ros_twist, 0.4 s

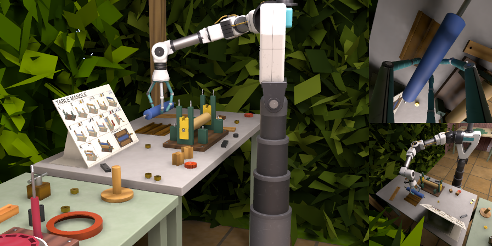R 544 -478 108, 1 -1 -100, -97 24 -1, 53, tips 0 -36 200, 26 18 199, -26 18 199. Base. Camera 6 1903 634, 17 -96 -24, -98 -17 -1

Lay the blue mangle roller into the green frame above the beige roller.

twist: {linear: {x: -0.142, y: 0.092, z: 0.155}, angular: {x: 0.00, y: 0.00, z: 0.00}}
gripper: {position: 0.038}
thumb: {thumb_x: 0.000, thumb_y: 0.000, thumb_z: 0.000}
index: {index_x: 0.000, index_y: 0.000, index_z: 0.000}
middle: {middle_x: 0.000, middle_y: 0.000, middle_z: 0.000}
cmd_vel: {linear: {x: 0.000, y: 0.000}, angular: {z: 0.000}}
